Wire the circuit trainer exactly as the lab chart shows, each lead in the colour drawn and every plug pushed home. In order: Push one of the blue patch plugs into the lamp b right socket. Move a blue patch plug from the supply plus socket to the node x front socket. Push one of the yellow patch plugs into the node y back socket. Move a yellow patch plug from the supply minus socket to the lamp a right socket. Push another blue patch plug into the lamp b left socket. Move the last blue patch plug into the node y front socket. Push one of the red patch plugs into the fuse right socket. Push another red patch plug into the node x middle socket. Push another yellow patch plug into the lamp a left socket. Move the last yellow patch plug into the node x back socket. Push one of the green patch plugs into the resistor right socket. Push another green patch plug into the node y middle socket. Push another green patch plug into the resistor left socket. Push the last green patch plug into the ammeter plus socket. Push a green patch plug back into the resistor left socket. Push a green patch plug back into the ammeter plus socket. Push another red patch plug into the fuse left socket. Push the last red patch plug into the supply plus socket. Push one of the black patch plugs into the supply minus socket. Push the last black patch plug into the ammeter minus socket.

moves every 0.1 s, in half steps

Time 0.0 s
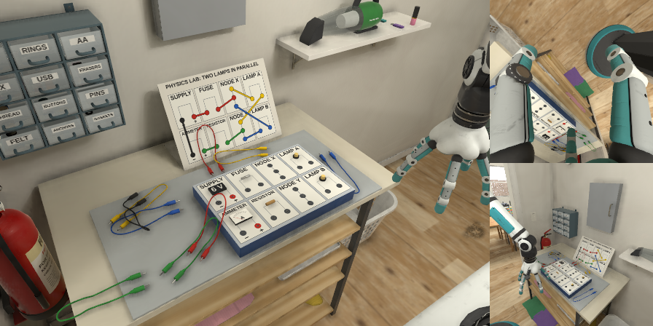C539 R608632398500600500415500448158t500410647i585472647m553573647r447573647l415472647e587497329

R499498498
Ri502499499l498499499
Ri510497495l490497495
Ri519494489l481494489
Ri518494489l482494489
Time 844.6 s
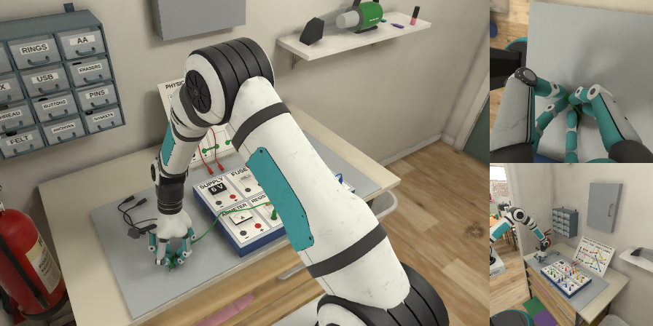C539 R455701395495596471519529594037t500473632i506499638m515521633r485521633l484499643e497560365

R502502499
hold
hold
Ri508498500l492498499
Rl493497499
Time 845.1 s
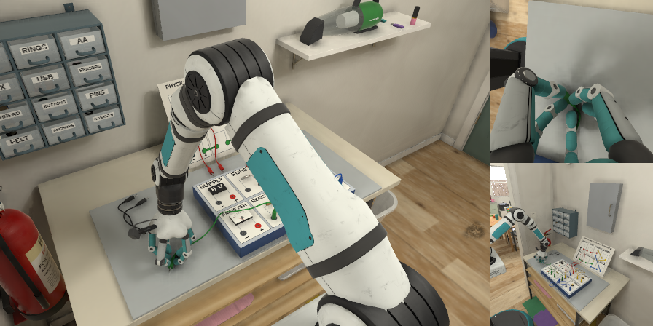C539 R455702395494596471519529594037t500473632i508499637m515521633r485521633l483498642e497560366

Ri508497500l493497499
Ri508497500l493496499
Ri512495505l489494503
Ri515494507l489494504
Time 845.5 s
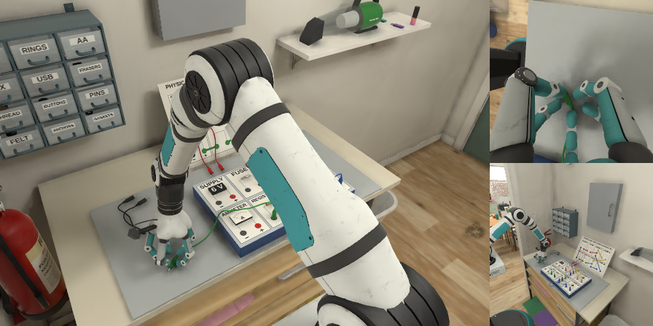C539 R455702395494596471519529594037t500473632i519494640m515521633r485521633l473493643e497560366

Ri515494507l492496505
Ri511496505
hold
hold
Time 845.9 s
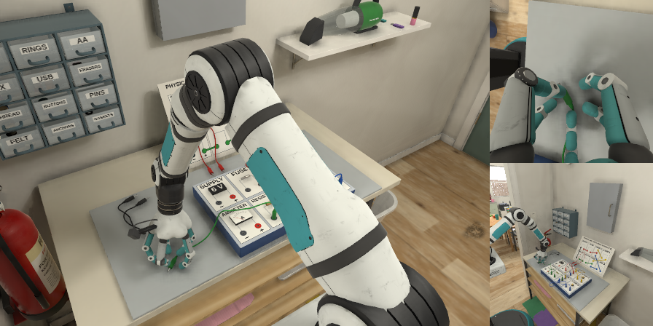C539 R455702395494596471519529594037t500473632i532490646m515521633r485521633l467490646e497560366

R502482499l500499500
R502466499
R502460499
R504466499
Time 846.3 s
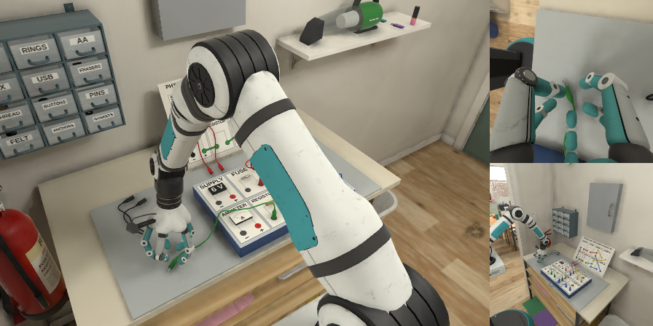C539 R455695395494596472519529594037t500473632i532490646m515521633r485521633l467489646e498556364

R502478499
hold
hold
hold
R504498499500518500500
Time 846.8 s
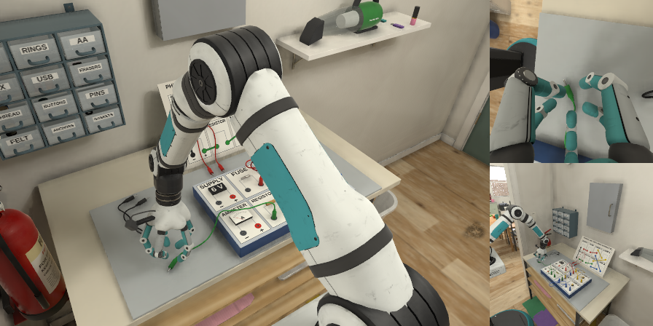C539 R455694395494596471519529594037t500473632i532490646m515521633r485521633l467489646e499555363

R508500498500534500500
R514504498501530502500
R518506499501518502500
R515504500500508500500
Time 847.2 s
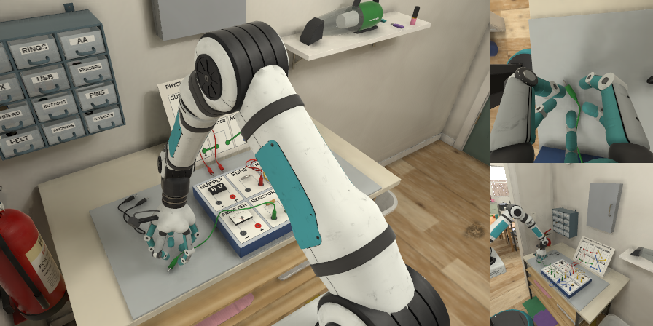C539 R457695395488596473536529588037t500473632i532490646m515521633r485521633l467489646e501553363

hold
hold
hold
R503502497
R503506497500498500500
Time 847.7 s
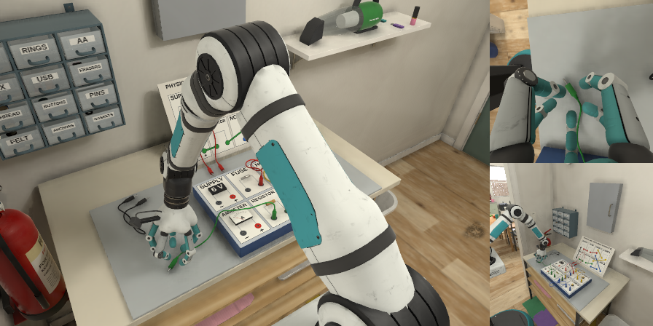C539 R457695395489596473537529588037t500473632i532490646m515521633r485521633l467489646e501553363

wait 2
R502498499
hold
Ri498500500l502501500
hold
Ri496501499l504501499
Ri496502499l504501499
